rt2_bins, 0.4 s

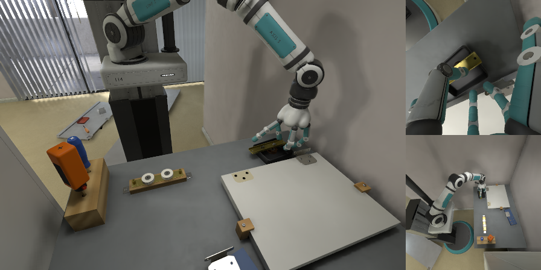R 498 495 64, 0 0 -100, 100 7 0, 42, tips 0 -29 147, 112 -36 129, 17 24 147, -17 23 146, -113 -37 129. Camera 923 31 493, -76 26 -59, 31 95 1

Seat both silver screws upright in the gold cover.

0 128 128 115 128 128 128 186 128 128 128 128 128 128 128 128 128 128 128 128 128 128 128
